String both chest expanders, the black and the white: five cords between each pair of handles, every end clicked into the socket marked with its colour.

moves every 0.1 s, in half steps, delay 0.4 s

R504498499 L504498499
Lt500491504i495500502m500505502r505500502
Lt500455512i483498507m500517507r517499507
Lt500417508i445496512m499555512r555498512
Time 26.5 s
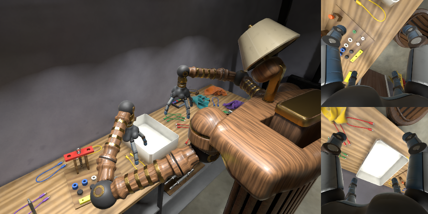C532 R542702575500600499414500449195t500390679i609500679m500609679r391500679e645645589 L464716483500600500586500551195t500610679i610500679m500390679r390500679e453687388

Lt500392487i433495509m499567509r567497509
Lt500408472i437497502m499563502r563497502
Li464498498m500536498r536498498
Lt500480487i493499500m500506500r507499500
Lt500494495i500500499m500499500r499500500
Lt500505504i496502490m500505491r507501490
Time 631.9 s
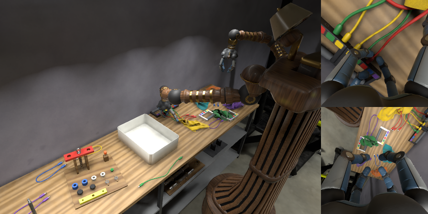C532 R644664673500600500459500591044t500468678i531500679m500531678r468500679e742610705 L526781666510599511572500431162t500647655i517500678m500466632r484504680e535671563

Lr498502499
Lr495503500
Lr495502500
Lr498499500
L502498498r499496500
Lr501495500
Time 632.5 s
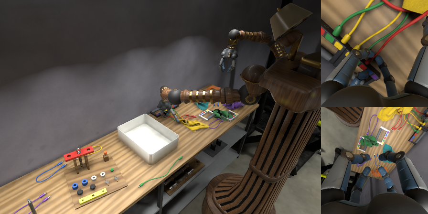C532 R644664673500600500459500591044t500468678i531500679m500531678r468500679e742610705 L526781666510599511572500431162t500647655i514500678m500466632r486504679e534671562

Lr501498500
L502496498r501501500
L502484498
L504470499500502500500r500501500
L519458503500518502500r500498500
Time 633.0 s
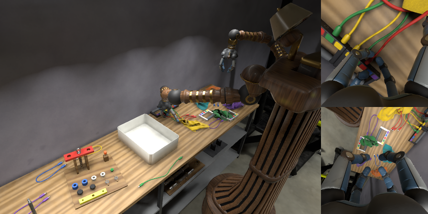C532 R644664673500600500459500591044t500468678i531500679m500531678r468500679e742610705 L526781666510599511572500431162t500647655i514500678m500466632r483501679e534671562

L538454509498538502500i500500501r499498500e501474520
L557464516497556505500r499498500e508474539
L570476520497570505500e514480551
L576486519497574505500
L576490519499574506500
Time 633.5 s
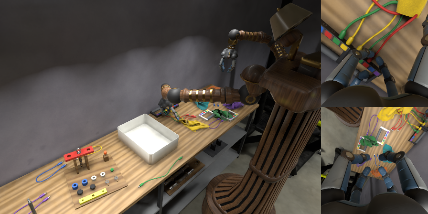C532 R644664673500600500459500591044t500468678i531500679m500531678r468500679e742610705 L529774666510599510565501424162t500647655i514500678m500466632r484502679e533668561

L576494519499576506500e522494551
L575496517499576506500e524494555
L575496517501574506500e523496549
L575498517501574506500e525500549
L573498517501574506500e525498547
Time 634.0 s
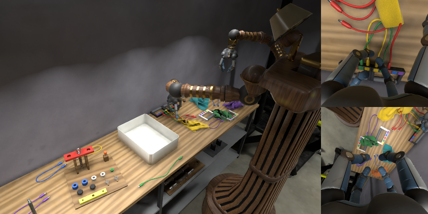C532 R644664674500600500459500591044t500468678i531500679m500531678r468500679e742610705 L548770671509600502502501400162t500647655i514500679m500466632r483500679e535663571

L573498517503574504500e525496545
L571500516503570504500e524498539
L565500513505564503500e521500533
L548498509504546501500
L527498506502528502500
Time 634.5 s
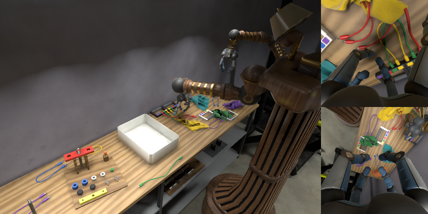C532 R644664674500600500459500591044t500468678i531500679m500531678r468500679e742610705 L568769677502600498434500425162t500647655i514500679m500466632r483500679e541660583

L512498502
L504498497500502500500
hold
hold
hold
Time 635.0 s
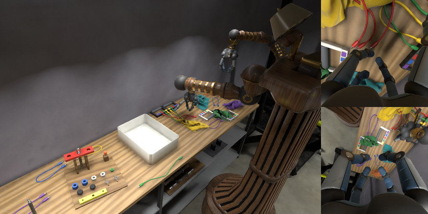C532 R644664674500600500459500591044t500468678i531500679m500531678r468500679e742610705 L581770680499600500408499462162t500647655i514500679m500466632r483500679e545659590

hold
hold
Li505500500r497500500
hold
hold
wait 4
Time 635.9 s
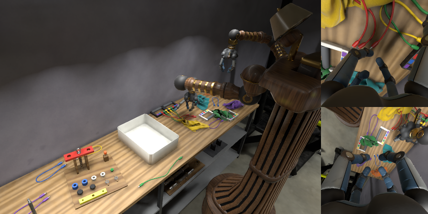C532 R644664674500600500459500591044t500468678i531500679m500531678r468500679e742610705 L581769680499600500408499461162t500647655i518500679m500466632r481500679e545659590

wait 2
L497508492500502500500
L492518487500504498500
L489530483502504498500
L487538480502504500500
L490536485500504500500e504520499
L495530493
L499524496
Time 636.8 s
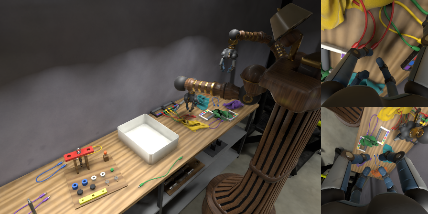C532 R644664674500600500459500591044t500468678i531500679m500531678r468500679e742610705 L580772679500600500407500463162t500647655i519500679m500466632r480500679e545660589

L502518498
L502508498
Li501499500r500499500
Li502499500
Lr500498500
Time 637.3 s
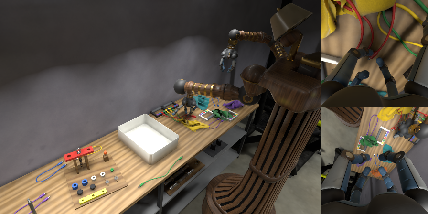C532 R644664674500600500459500591044t500468678i531500679m500531678r468500679e742610705 L578781676501600500406501465162t500647655i519500679m500466632r480500679e545665587

Li503498501
Li503499502r499498501
L503502493i504499502
L505502491
hold
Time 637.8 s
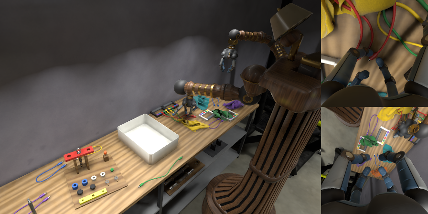C532 R644664674500600500459500591044t500468678i531500679m500531678r468500679e742610705 L578782676500600500406500465162t500647655i519500678m500466632r481500678e545666587

L503504493
hold
hold
Li500501500r500501500
Li492502499r506502500
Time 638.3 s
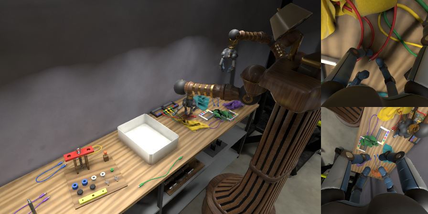C532 R644664673500600500459500591044t500468678i531500679m500531678r468500679e742610705 L578782676500600500406500465162t500647655i520499679m500466632r480499679e545666587

Lr508502499
Li492502499r508502499
Li492501499r508501499
Li492499499
Li493498498r508499498
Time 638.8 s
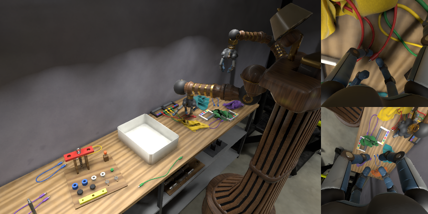C532 R644664674500600500459500591044t500468678i531500679m500531678r468500679e742610705 L578782675500600500406500465162t500647655i519500679m500466632r481500679e545666587

Li494497497r507499496
Li498497497r505498496
Li502496499r500498498
Li504497500r499499498
Li503497499
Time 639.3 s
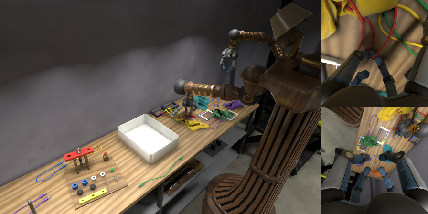C532 R644664673500600500459500591044t500468678i531500679m500531678r468500679e742610705 L578781675500600500406501465162t500647655i514501681m500466632r485500681e545666587

Li503498499r500501498
Li503499500r501501499
Li501501502r502502501
L502500498i495503500r506502500
L502494498i492504499r508502499
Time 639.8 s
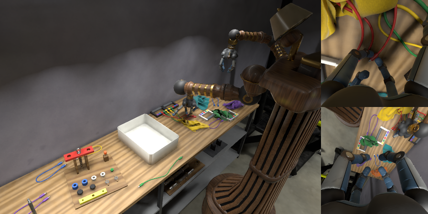C532 R644664674500600500459500591044t500468678i531500679m500531678r468500679e742610705 L578782675500600500406500465162t500647655i516498678m500466632r484499678e545666587

L499488496i492504499r508501499
L497480496r507500498
L498478498
L500486498
hold
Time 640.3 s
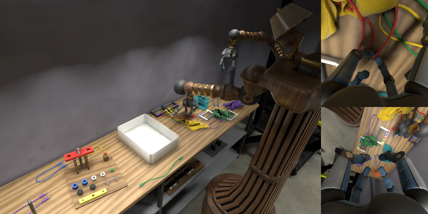C532 R644664674500600500459500591044t500468678i531500679m500531678r468500679e742610705 L579781675500600500406500465162t500647655i515501680m500466632r486502680e545666587

L502498498
hold
hold
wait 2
L500494502500490500500e505498509
L499488510500480500500e508496513
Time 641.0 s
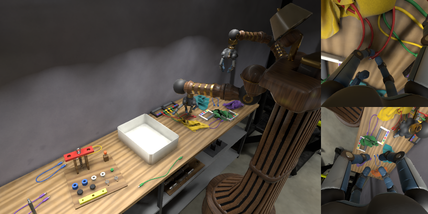C532 R644664674500600500459500591044t500468678i531500679m500531678r468500679e742610705 L578778675500600500406500465162t500647655i515503681m500466632r486501680e544664586

L499482518500468500500e511498517
L497480523500456500500e510500515
L494480527502452500500e510504513
L488482528504452499500e507504507
L481486525506452497500e505508503
L479488525507454495500e502510500
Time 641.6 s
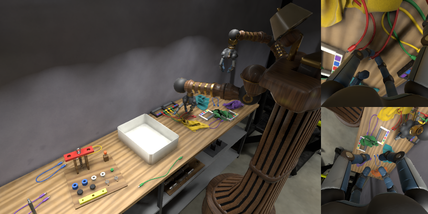C532 R644664674500600500459500591044t500468678i531500679m500531678r468500679e742610705 L578776678501600500415500447162t500647655i515503681m500466632r486501680e545663588

L479488525508454497500e505510503
L480488527508452497500e504510501
L474488528512452496500e500508498
L468490529512454498500e499506494
L462488530514458498500e500508498
